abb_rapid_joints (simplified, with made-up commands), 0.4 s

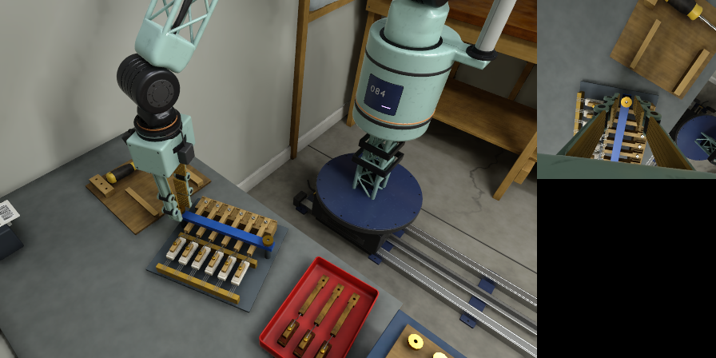R joints 8 55 86 0 39 61, 911 -123 91, 0 0 -100, -93 -37 0, 35. Torso joints 148. Base. Camera 1207 422 785, -53 -46 -72, -66 75 1
MoveAbsJ [7.9,55.4,85.9,-0.1,38.7,60.5], v10, fine, tool0;
g_MoveTo 35.0;
Set_torso [147.7];
Set_base [0.0,0.0,0.0];

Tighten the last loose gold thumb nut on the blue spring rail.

MoveAbsJ [7.9,55.3,85.9,0.1,38.6,22.5], v10, fine, tool0;
Set_base [0.0,0.1,0.0];
